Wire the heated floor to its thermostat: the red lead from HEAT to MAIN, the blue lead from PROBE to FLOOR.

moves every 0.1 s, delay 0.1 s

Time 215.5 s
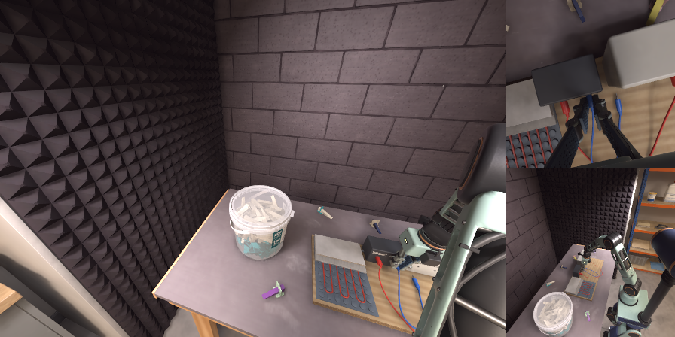C529 R627644338506598521596500472011e569519284

R501500502
R500500497
R499499496
hold
hold
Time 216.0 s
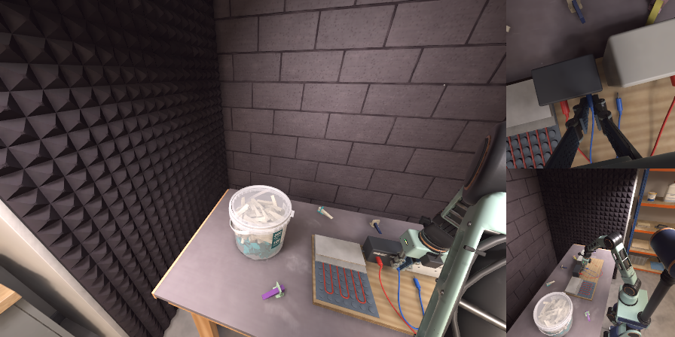C529 R627644337507597523596500472011e568519282

R499499497500500500521
hold
R500499497
hold
hold
hold
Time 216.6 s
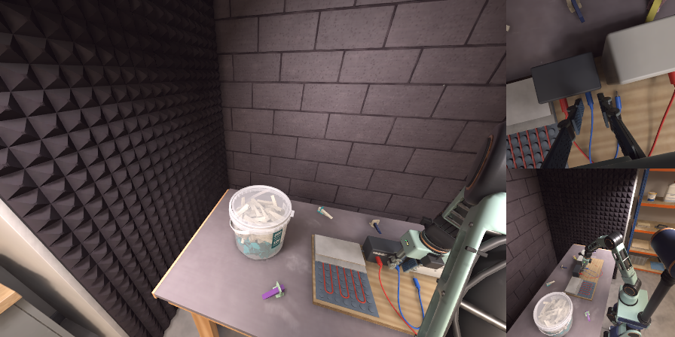C529 R627644336507597523596500472032e568518282

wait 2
R499491498
R499480494
R502472489500501500500
R509472486500503500500
R522488484500507500500
